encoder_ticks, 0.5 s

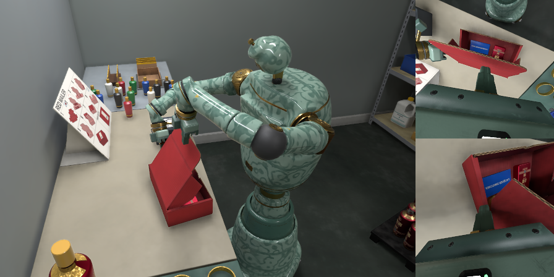R joints 72 45 -66 102 118 -91 79, 487 -136 88, 2 48 -88, 1 88 48, 0. L joints 120 26 -90 94 150 -105 101, 456 51 287, -1 -22 -97, 2 97 -22, 0. Torso joints 335. Base. Camera 731 879 875, -33 -76 -56, -92 39 1
2870,2558,1300,3207,3391,1014,2948,0,3417,2345,1020,3113,3754,856,3197,0,335,0,0,2048

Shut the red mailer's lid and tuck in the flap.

2864,2552,1293,3202,3376,1016,2948,0,3438,2107,992,2969,3750,875,3263,0,334,0,0,2048
